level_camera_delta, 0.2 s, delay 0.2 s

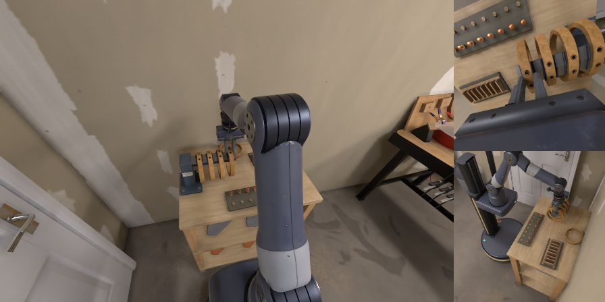R 14 514 564, 0 100 1, -98 0 -20, 19. Base. Head -10 43. Camera 711, 0 68 73, 100 0 0

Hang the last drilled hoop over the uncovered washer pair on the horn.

R500510500500500500481 B500500500
